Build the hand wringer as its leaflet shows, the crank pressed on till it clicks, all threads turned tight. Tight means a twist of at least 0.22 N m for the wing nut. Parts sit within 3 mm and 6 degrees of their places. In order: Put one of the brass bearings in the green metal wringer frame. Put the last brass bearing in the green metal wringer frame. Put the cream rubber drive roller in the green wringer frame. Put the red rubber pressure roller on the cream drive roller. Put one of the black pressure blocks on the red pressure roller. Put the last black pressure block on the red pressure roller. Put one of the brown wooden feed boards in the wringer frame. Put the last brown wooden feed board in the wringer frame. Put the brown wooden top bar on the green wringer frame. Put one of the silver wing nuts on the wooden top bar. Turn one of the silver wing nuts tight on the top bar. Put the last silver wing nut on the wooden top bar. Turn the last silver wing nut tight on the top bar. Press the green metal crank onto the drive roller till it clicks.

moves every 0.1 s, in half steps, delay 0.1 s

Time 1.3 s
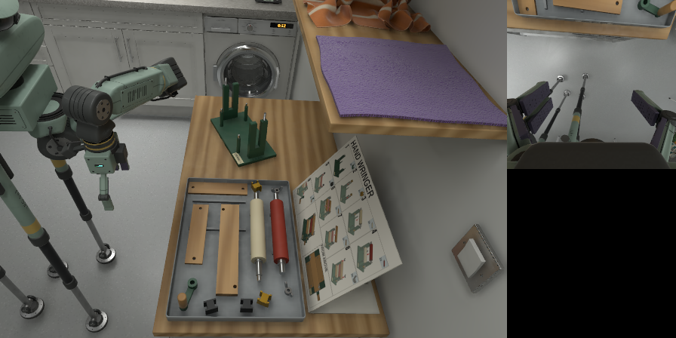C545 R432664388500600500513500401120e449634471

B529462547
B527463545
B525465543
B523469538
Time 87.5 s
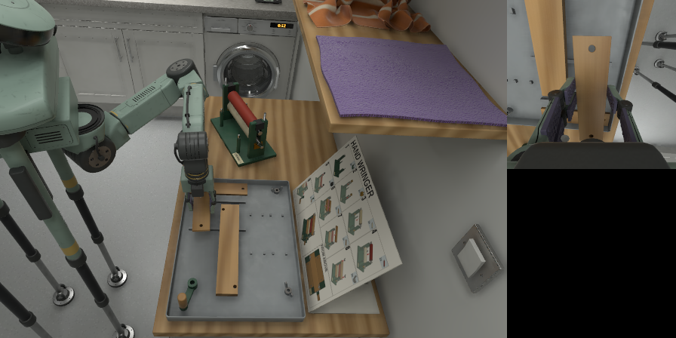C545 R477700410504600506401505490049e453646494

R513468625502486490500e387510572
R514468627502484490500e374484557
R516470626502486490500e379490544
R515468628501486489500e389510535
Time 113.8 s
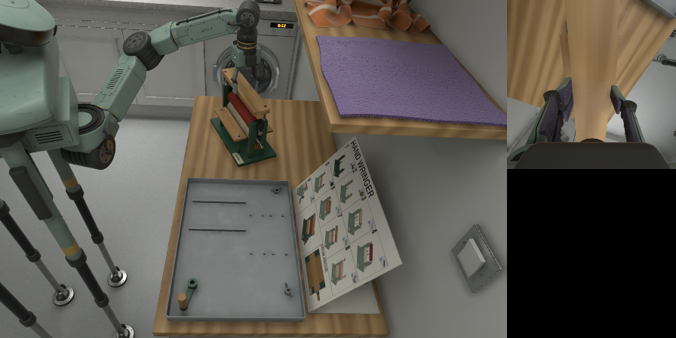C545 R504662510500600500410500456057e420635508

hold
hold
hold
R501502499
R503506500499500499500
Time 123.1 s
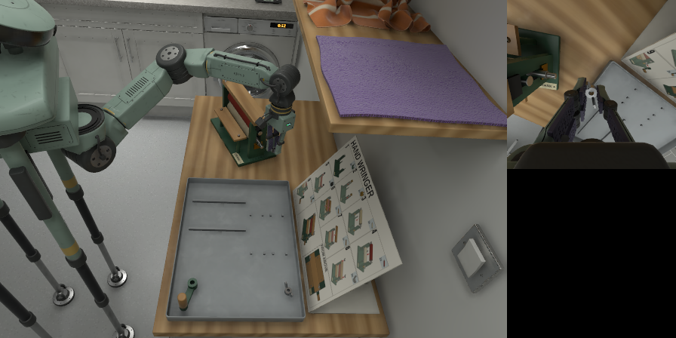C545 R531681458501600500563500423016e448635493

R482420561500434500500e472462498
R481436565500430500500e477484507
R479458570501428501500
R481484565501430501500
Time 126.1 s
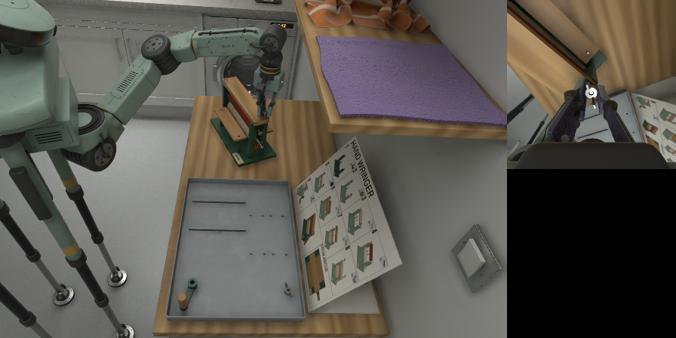C545 R522668485500600500588500452016e437633500

R500502500500620500500e505520506
R500502500500616500500
R500502500501618499500e504516504
R500500500499618499500
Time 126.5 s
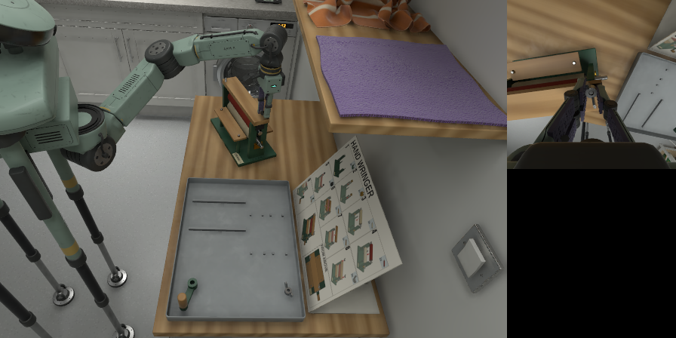C545 R522668485500600500519500402016e439637501

R499500501499618499500e504518504
R500500500500618500500e497498500
R500500500500618500500e494492500
R500500500499606499500
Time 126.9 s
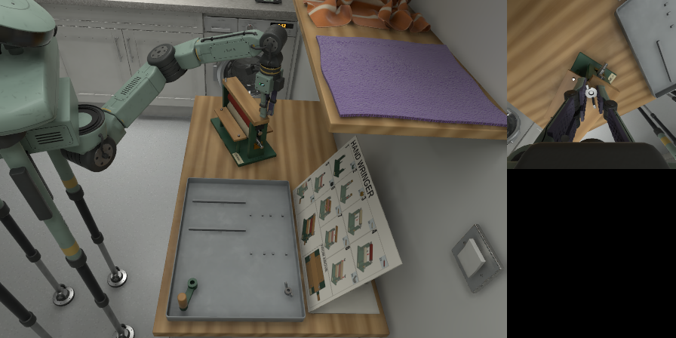C545 R522668485499600500436500423016e440639501

R501500501500564500500
R501500501500524500500
hold
hold
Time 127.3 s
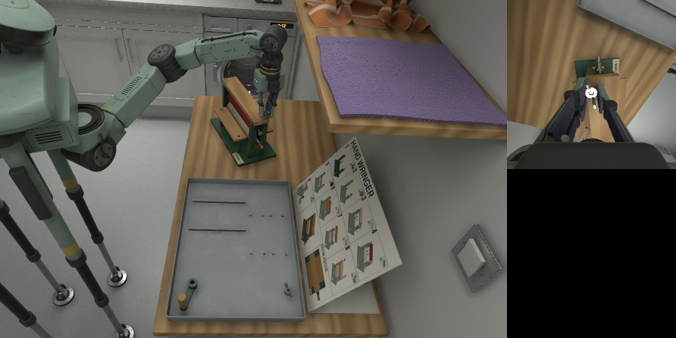C545 R522668485499600500406499465016e440640501

R501500501501498499534
hold
hold
hold
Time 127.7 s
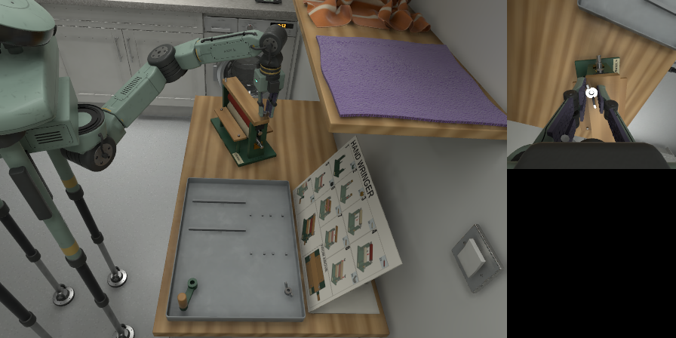C545 R522668485500600501406500465024e440640501

hold
hold
hold
hold
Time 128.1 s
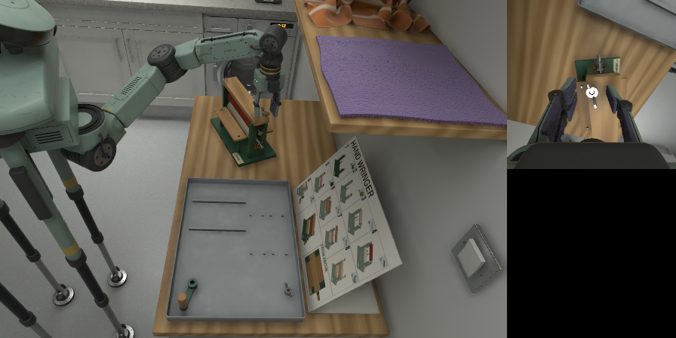C545 R522668485500600501407500464050e440640501

R500498503
R499488517
R504480531
R535484539e527488476
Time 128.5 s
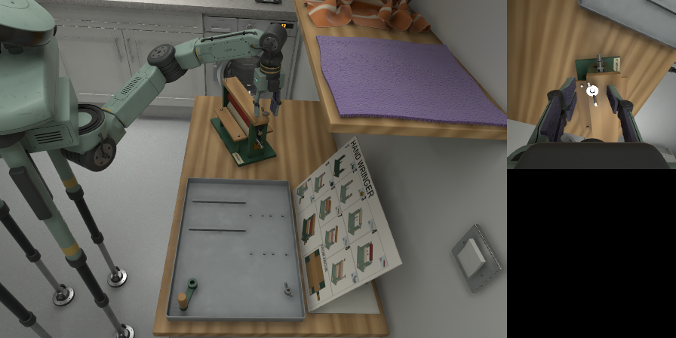C545 R522667486500600501407500465050e440640501

R563496535e553490458
R559498512500500500500e551494458
R533492489
R502472469
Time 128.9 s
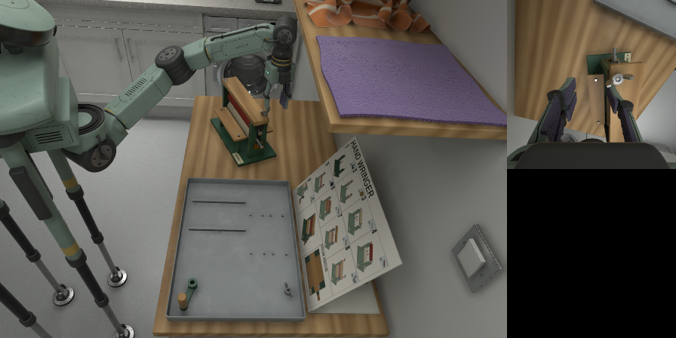C545 R533665492499600500407499464050e450638493

R483460457
R474492453
R472536469
R470538511e464516535
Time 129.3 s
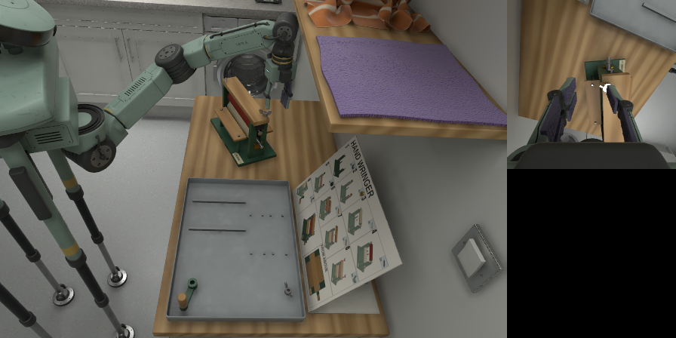C545 R529662484500600501406500465050e446638496

R475514547e469506525
R508500554e501502499
R543502542e537500472
R546500513
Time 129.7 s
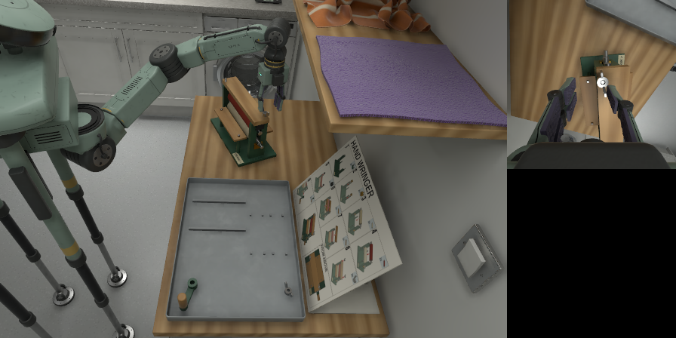C545 R528665492500600500407500464051e446638496

R529494490
R503472468
R484460455
R474492453
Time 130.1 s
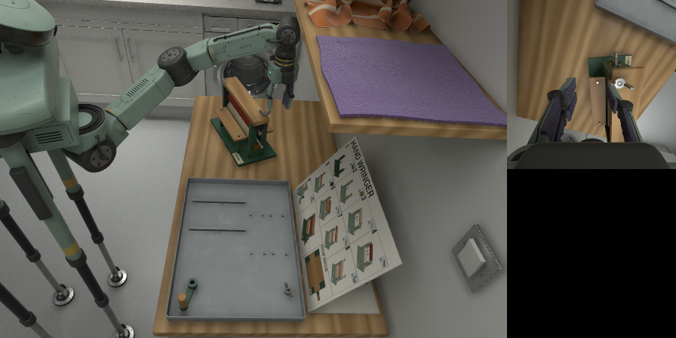C545 R533663490499600500407499464050e450637493

R472536469e471516531
R470540511e464516535
R475514550e469508525
R507500556e503504500
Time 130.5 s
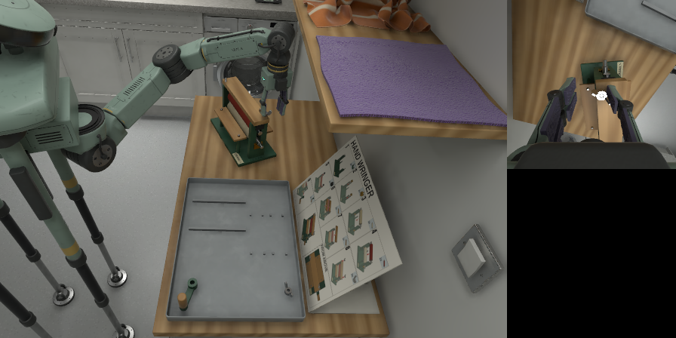C545 R526666486500600501406500465050e443638499

R543500542e537500472
R546500513
R530494492
R503472470
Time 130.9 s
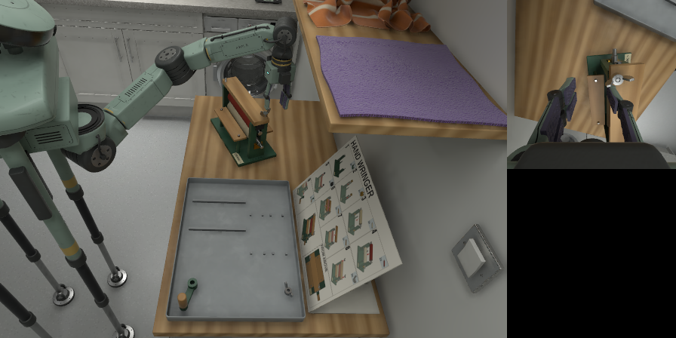C545 R532666493499600500407499464050e449638495

R483460457
R474494453
R472534466
R470538511e466516533
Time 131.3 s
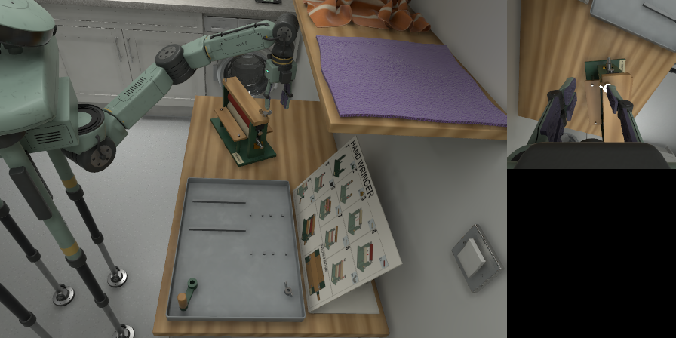C545 R529663484500600501407500465050e446638496

R475514550e466504525
R508500554
R543500542
R547500514
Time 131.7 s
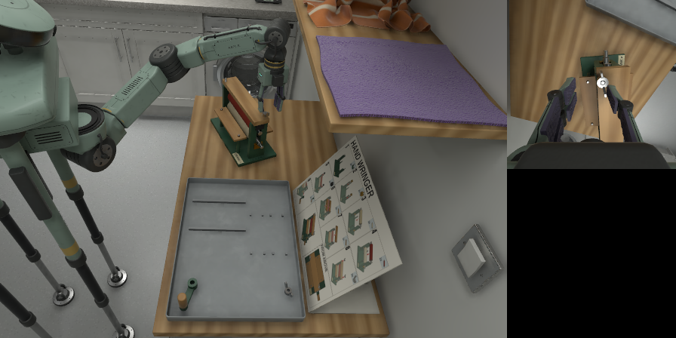C545 R528666492500600499407500464051e447639496

R530494495
R503472470
R484454458
R485464468
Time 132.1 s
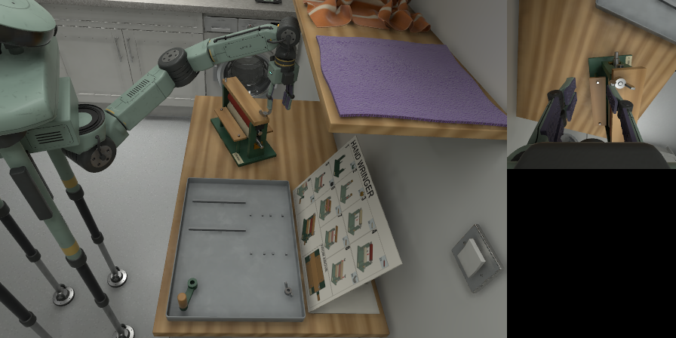C545 R533664490499600500407499464050e450638493

hold
hold
hold
hold
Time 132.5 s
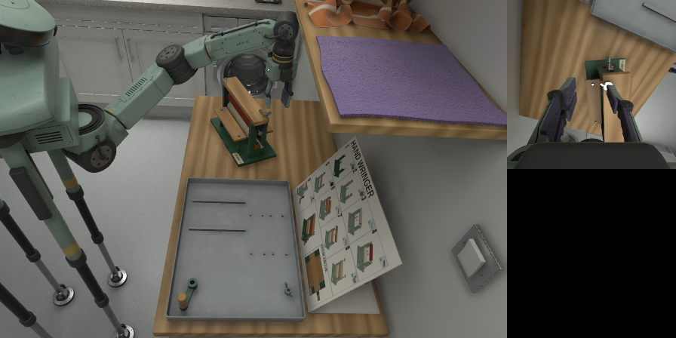C545 R531659486500600500407500464050e449636493

R488526484e482508519
R476548476e471520534
R468536510e464518535
R473512545e469508525
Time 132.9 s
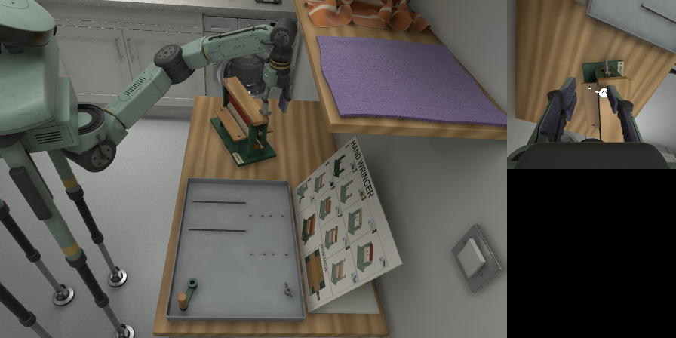C545 R528664483500600501407500464050e446638496

R507500553e503502500
R541500543e537500472
R547498514
R533492495
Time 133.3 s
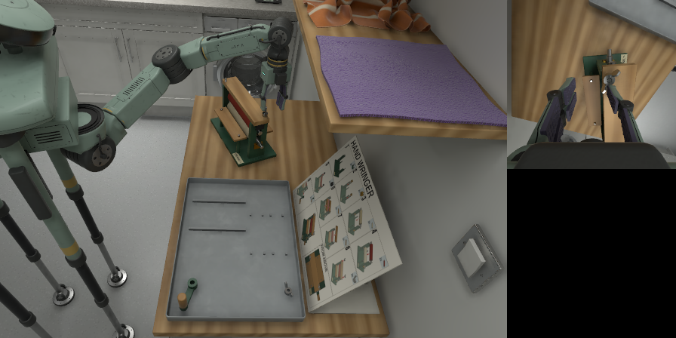C545 R529666492499600499406499465052e446639496

R505472469
R483460457
R473492455
R472534469e470514532
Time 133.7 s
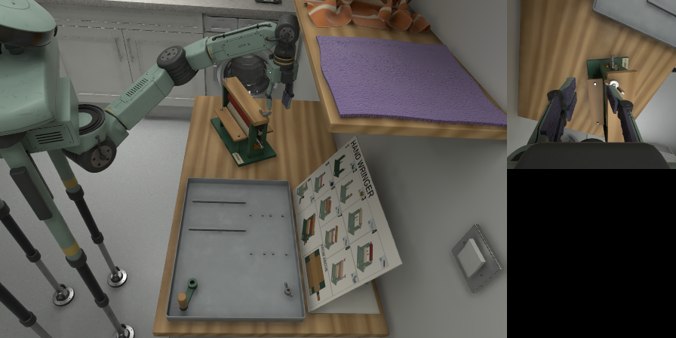C545 R531661487500600500407500464050e449636493

R471536510e466514533
R475514547e472510525
R508502554e504506499
R542500541e537498472
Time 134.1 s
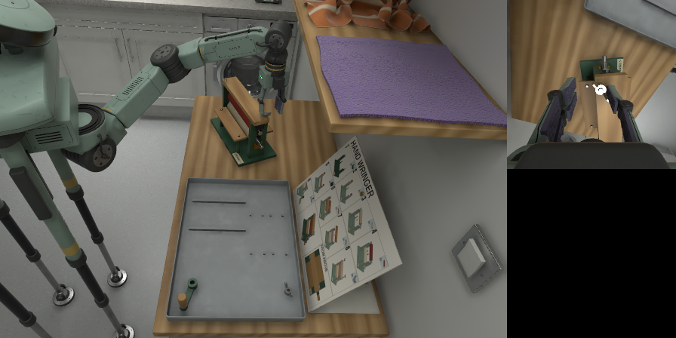C545 R526666488500600501407500464050e443639499

R546498513
R530494492
R503472470
R483460457
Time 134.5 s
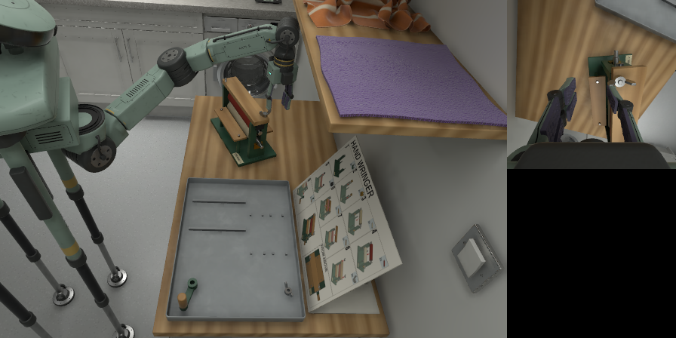C545 R533665492499600500407499464050e450638494

R473490452
R472534469e471516531
R472536511e467516532
R475516547e467510526
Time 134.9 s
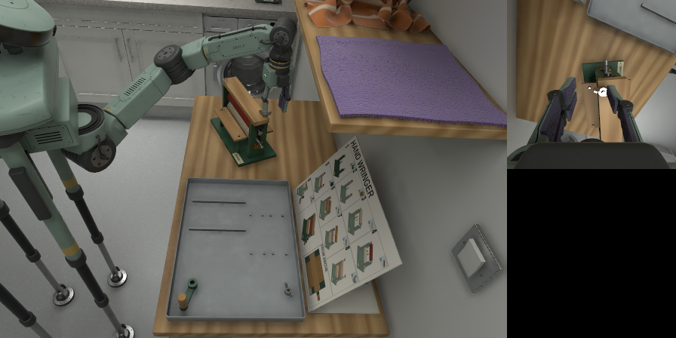C545 R528664483500600501407500464050e446638496

R507502553e500502500
R541500543
R547498514
R530494495
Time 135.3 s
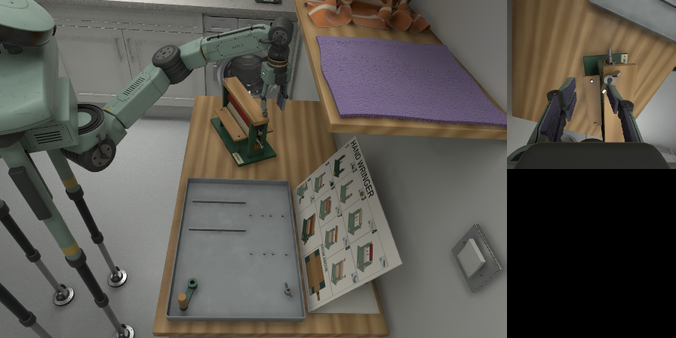C545 R531665492499600500407499464051e449639494

R504474472
R480456459501492499500e486470496
R452472465500452497500e446460521
R437506484499410499500e427472538
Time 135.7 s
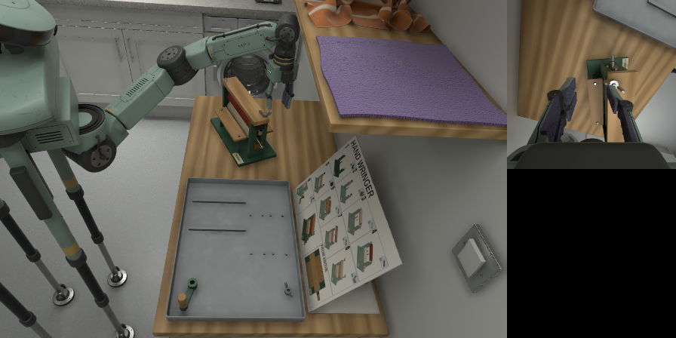C545 R531660487500600500407500462050e449636493

R453530496499388501500e447496534
R482538498497390503500
R499540499497432503500
R500536500499478501500
